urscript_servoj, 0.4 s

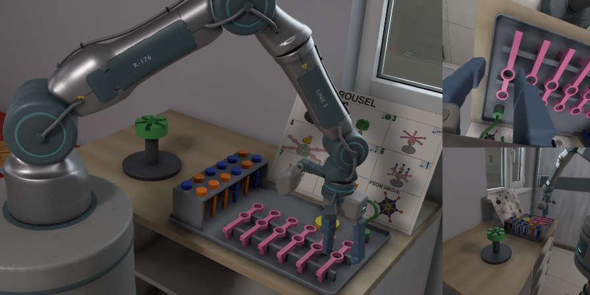R joints 53 53 95 0 33 -40, 382 -465 55, -1 1 -100, 22 97 1, 56. Torso joints 243. Base. Camera -744 -704 835, 82 37 -44, 43 -90 3
servoj([0.9229, 0.9282, 1.6501, -0.0012, 0.5706, -0.6954])
rq_move(97)
set_torso([0.243])
set_base([0.000, 0.000, 0.0000])

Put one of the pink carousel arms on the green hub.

servoj([0.9235, 0.9696, 1.6377, -0.0007, 0.5401, -0.6967])
rq_move(151)
